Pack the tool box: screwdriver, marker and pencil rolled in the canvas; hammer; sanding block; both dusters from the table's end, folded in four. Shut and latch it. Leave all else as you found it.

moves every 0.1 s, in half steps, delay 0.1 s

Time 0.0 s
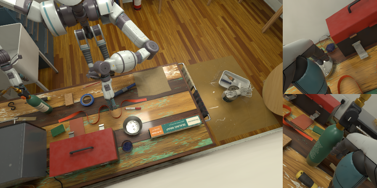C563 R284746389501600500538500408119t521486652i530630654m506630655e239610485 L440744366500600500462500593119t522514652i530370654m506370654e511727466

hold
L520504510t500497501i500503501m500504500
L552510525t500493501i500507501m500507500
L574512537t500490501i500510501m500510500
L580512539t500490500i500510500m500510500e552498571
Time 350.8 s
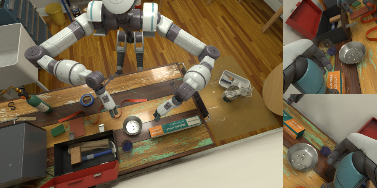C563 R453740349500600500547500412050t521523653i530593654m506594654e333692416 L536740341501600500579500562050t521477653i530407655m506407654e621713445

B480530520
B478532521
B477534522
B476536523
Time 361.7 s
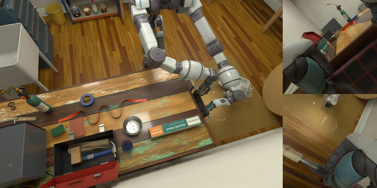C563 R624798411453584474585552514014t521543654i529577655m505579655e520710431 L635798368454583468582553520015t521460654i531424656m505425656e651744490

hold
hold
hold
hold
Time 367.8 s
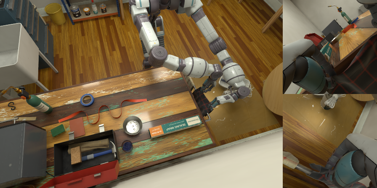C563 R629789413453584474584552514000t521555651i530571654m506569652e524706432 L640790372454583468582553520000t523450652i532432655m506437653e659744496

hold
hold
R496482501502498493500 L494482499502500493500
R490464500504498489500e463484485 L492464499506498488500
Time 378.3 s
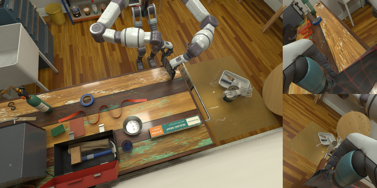C563 R547759484502600499596499529000t521555651i530571654m506569652e410709492 L559759441502600499596499529000t522450652i533434655m506437653e640727540

R452526486503500490500 L452524486501500492500
R453526485503500490500e453508531 L452526486503500490500
R456526486504500492500 L456524486503500490500
R459526486504500492500 L460524488501500492500
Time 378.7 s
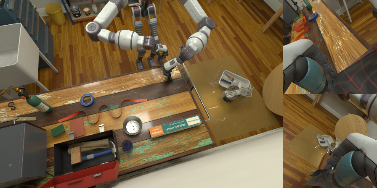C563 R537765481508600501595492529000t521555651i530571654m506569652e400712499 L549765438508600501595492529000t522450652i533434655m506437653e632727534

R459526489501500492500 L460526488501500492500e468494474
R459524489501500492500 L457524487503500490500
R457524490504500492500 L457522487503500490500
R457524487504500492500 L457524487501500492500
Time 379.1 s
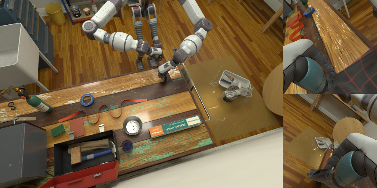C563 R528770478515599503595485528000t521555651i530571654m506569652e391715506 L541770436515599503595485528000t522450652i533434655m506437653e624726528

R459528486503500490500 L457526487501500492500
R459530486503500490500e472508529 L460528488503500490500
R457530487503500490500e470504530 L457528487503500490500
R457528487503500490500e472506529 L457528487503498490500
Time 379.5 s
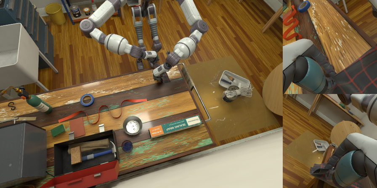C563 R519776476522597505593478528000t521555651i530570654m506569652e385717513 L532776433522597505593478528000t522450652i533434655m506437653e613726523

R457530487503500490500e473508528 L457530487501500489500
R459530489504500489500e479510526 L460530488501500489500
R464524490503500490500 L466524488503500490500
R471520492502498493500 L471518492502500493500
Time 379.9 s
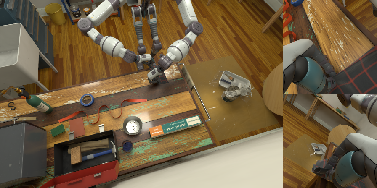C563 R511782473530595507591470527000t521555651i530570654m506569652e380718519 L524782431529595507591470528000t522450652i533434655m506437653e602725518

R475520494502500493500 L475516494502500493500
R477518493502500493500 L477518493501500492500
R474518492502500493500 L474518492500500493500
R477516493502500493500 L474516492501500494500
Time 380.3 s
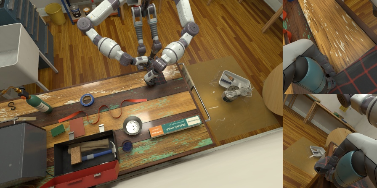C563 R505786472535593509589464527000t521555651i530570654m506569652e378720522 L518786429534593509589465528000t522450652i533434655m506437653e594725516

R486510495 L485510497
L496502498500500497500
R501500502
hold
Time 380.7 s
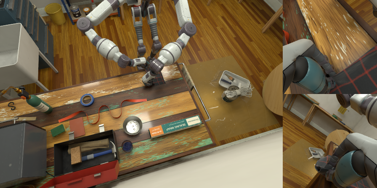C563 R504787471536593509589463527000t521555651i530570654m506569652e377721523 L516787429536593509589462527000t522450652i533434655m506437653e590724515

hold
hold
hold
R502500499 L500500500
hold
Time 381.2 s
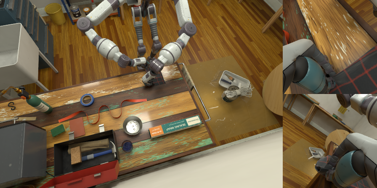C563 R504787471536593509589463527000t521555651i530570654m506569652e377721523 L516787429536593509589462527000t522450652i533434655m506437653e590724515

hold
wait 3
R497500500t504519491i500485494m500496498 L497500500t502477491i496516493m500504498
R494498499t502504497i500495497m500502500 L496498498t501491496i497504497m500496500
Rt501487501i500506500m500509501 L496498498t500508500i498491499m500487501
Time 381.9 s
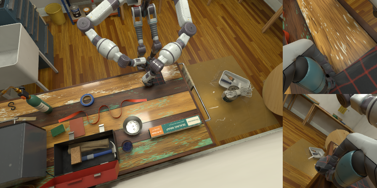C563 R503787471536593509589463527000t521554651i530570653m506570652e377721523 L516787428536593509589462527000t521450652i531433655m506435653e590724515

R497500500t501482502i499510501m500511502 L496498498t501514501i499487500m500485502
R493498498t501481503i500510502 L492498499t501517502i499487501m500488502e496488495
R486496495t500491501i500505501 L486496495t500509501i500493501e491480492
R484494495 L481494495i500499500m500499500e488478491
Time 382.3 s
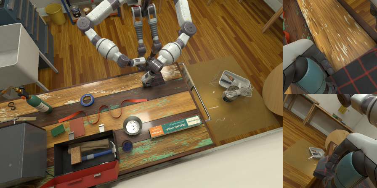C563 R502786470536593509589463527025t522535653i530580655m506580654e376720524 L514786428537593509588462527025t522465653i530419655m506419655e589722514

R482492496i500501500 L482492496e490482493
R483478498499504506500t500497500i500503500m500503500 L486478498496498505500t500502500i500498500m500497500e509486498
R486466501499510511500 L490466500493496510500m500497500
R488458501497512512500 L492458503493496513500
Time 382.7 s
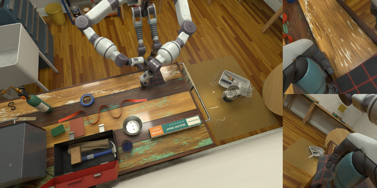C563 R498782470533594507591467524029t522533653i530583655m506583654e373716525 L511782427533594507589466530028t522466653i530418655m506417655e590719513

R488462501497510512500e483462508 L492462503493496513500
R491476502499506508500e489476506 L494478499
Re497494502 L497494500500500503500
hold
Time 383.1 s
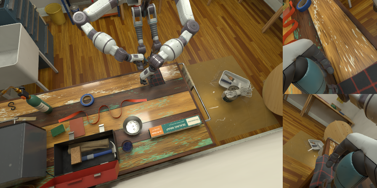C563 R496777470527596504594473520030t522532653i530583655m506583654e371711527 L509777428527596505591473532029t522467653i530417655m506417655e594718514

hold
hold
hold
hold
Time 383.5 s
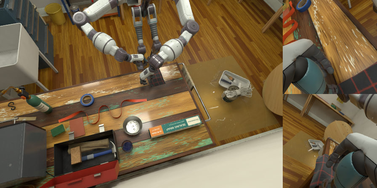C563 R496777470527596505594472520030t522532653i530583655m506583654e371712527 L509777428527596505591473532029t522467653i530417655m506417655e594719514

R503500500
hold
hold
hold
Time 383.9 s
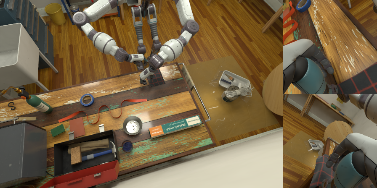C563 R496777470527596505594472520030t522532653i530583655m506583654e371712526 L509777428527596505591473532029t522467653i530417655m506417655e594719514

hold
R496496505498510497500t500496500i500504500m500504500 L513496517491490504500t500503500i500497500m500497500
R496494511494520492500t500493500i500507500m500507500 L527492535481480512500t500507500i500494500m500494500
R498492517491526492500t500491500i500509500m500509500 L534490544478474514500t500510500i500491500m500491500
R501492517492526493500 L532488546478474514500i500493500
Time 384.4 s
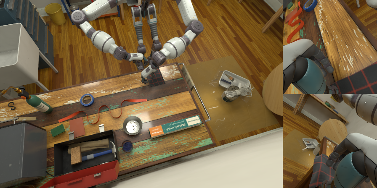C563 R496776472531595498595469509044t521526653i530590655m506590654e367709532 L514775433521598497587483546042t521473653i530411655m506411655e609722520

R497494512492524493500 L531490544478476514500e592520551
R494498512492524493500 L530494543478476514500
R497496512493524490500 L529492541478476514500
R498494514493526490500 L528492544480476513500
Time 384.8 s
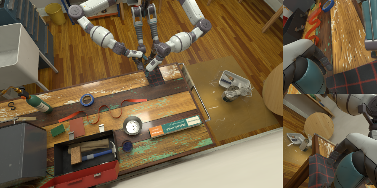C563 R496774474535593487593464493050t521523653i530593655m506593654e361704540 L520773442512598483578501562049t521477653i530407655m506407655e628728531

R498494514492526493500 L530490545480476513500
R498496514492524493500 L527492542480478513500
R499496508494518495500 L522496531483482511500
R499498508496512495500 L516498521488486507500e522524531
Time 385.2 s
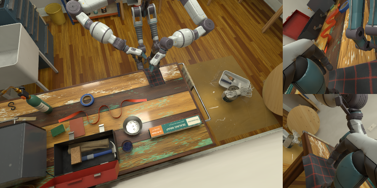C563 R495773476536590476589459479050t521523653i530593655m506593654e358700545 L525771450506595470566519573050t521477653i530407655m506407655e638737543

R499498506496512495500 L513500517491488504500
R499500506496512498500 L512498519491490504500
R499498506496510498500 L512498519491490504500
R499498506498510497500 L512498519491490504500
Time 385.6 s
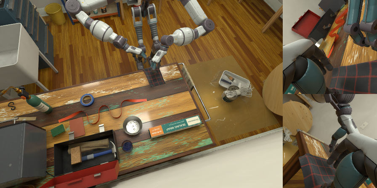C563 R495773477536589470586456473050t521523653i530593655m506593654e357699547 L528770454505593464559527577050t521477653i530407655m506407655e641742549

R499498506498510497500 L512498519492490506500
R499498506498510497500 L512498516492490506500
R499498506495510496500 L511498517491490504500t500499500i500501500m500501500
R500502503495510494500t500497500i500503500m500503500 L507502520489490506500t500503500i500497500m500497500
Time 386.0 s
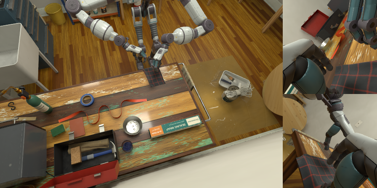C563 R495772478536587466582454468050t521523653i530593655m506593654e356700550 L531770457504591458551534579049t521477653i530407655m506407655e643747555

R504506502497510492500 L503510523489490506500
R505510504496510491500 L499514526489490506500t500503500e500536533
R506514505494512489500 L498516527488492507500e500538536
R506518505493514488500e502530509 L497520532484490509500e496550548
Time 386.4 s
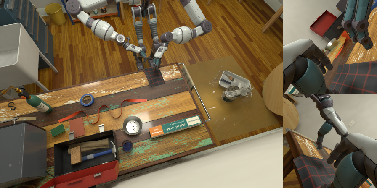C563 R496774479538583461576447463055t521520653i530596655m506596654e356704552 L531772462502587451544543579055t521480653i530404655m506404655e643755563

R508518507493516485500 L496524538484486512500
R509518508492516483500 L496524544481486512500
R510524510491518482500 L495528546480486513500
R510524510491518482500e507576530 L495530546478484514500
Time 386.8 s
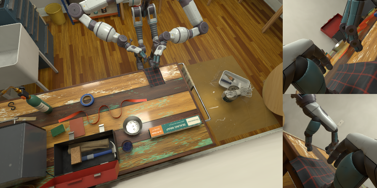C563 R498778480543576451564436457056t521520653i530596655m506596654e356714555 L530777471499580440531557576055t521480653i530404655m506404655e640769577

R510522510493518480500 L495530546478484514500
R509524508492518483500 L495528546479484511500e469558582
R509524508492518483500 L495528546479484511500e468552580
R509524508492520483500 L495530546478484514500e464552581
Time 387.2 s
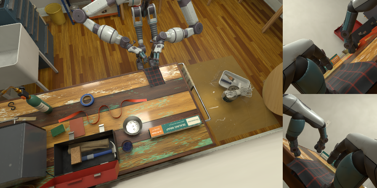C563 R500783482545567442549426453056t521520653i530596655m506596654e359731563 L529782480499570428515571569055t521480653i530404655m506404655e634782595

R510524510491520482500 L495532546478484514500e461550580
R510524510491518482500 L494530545480484513500e460542576
R510524510492518483500 L491530544480484513500e459536569
R506516505496512488500 L493520530486490508500e472522546
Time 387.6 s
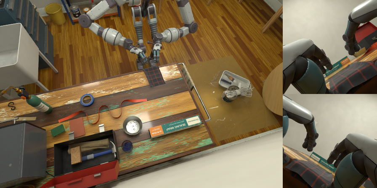C563 R502788483545557431531418452056t521520653i530596655m506596654e365748572 L528787490501558418499582558055t521480653i530404655m506404655e626791611

R504508502 L499510511494496502500e489508519
hold
hold
hold
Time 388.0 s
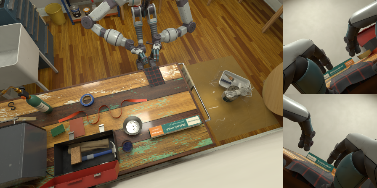C563 R502789483545556430528417452056t521520653i530596655m506596654e366751574 L528788491501556417497583556056t521480653i530404655m506404655e625792614

hold
hold
R499500498
hold
hold
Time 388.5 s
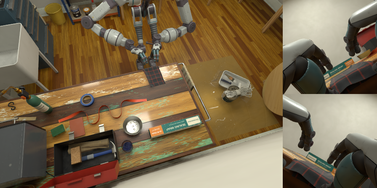C563 R502788483545556430529417452056t521520653i530596655m506596654e366750574 L528788491501556417498583556056t521480653i530404655m506404655e625792614

R501508492t500499500 L487508490
R503516485t500496500i500504500m500504500 L475516477t500504500i500496500m500496500
R504520479t500492500i500508500m500508500 L471520469t500507500i500493500m500493500
R504520479t500490500i500510500m500510500 L475520471t500510500i500490500m500490500e473510475
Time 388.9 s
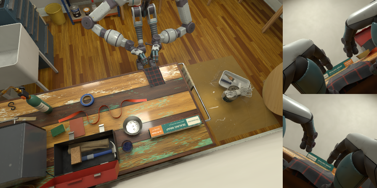C563 R503791481545556430529417452060t521518653i530599655m506599654e368753573 L525791488502556417498583556060t521482653i530402655m506402655e620795611

R507522482t500491500i500508500m500508500 L486520475t500509500i500491500m500492500e484504479
R507522482 L500522480e496500488
R505522481 L505524481e500498493
R505522481 L507522480e500498493
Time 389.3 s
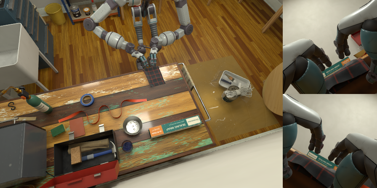C563 R504795477545556430529417452079t521508653i530608655m506608654e371757573 L523795483502556417498583556079t521492653i530392655m505393655e618795608

R506514478 L507514477e501498489
R506504475 L509504476e501498484
R508500474 L508500474e501496484
R509500473 L508500474e501496484
